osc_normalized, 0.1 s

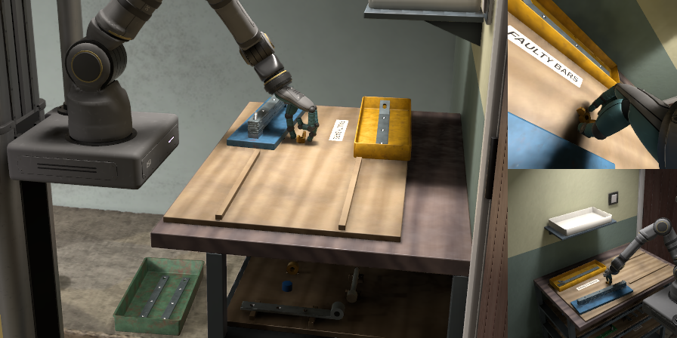R 457 192 29, 0 0 -100, 96 -28 1, 16, tips 13 19 104, 13 59 105, 5 37 63. Base. Camera 714 -1591 622, -19 92 -35, 98 20 0

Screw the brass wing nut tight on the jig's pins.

[0.000, 0.000, 0.000, 0.000, 0.000, 0.000, 0.61, 0.000, 0.000, 0.000, 0.000, 0.000, 0.000, 0.000, 0.000, 0.000, 0.000, 0.000, 0.000]
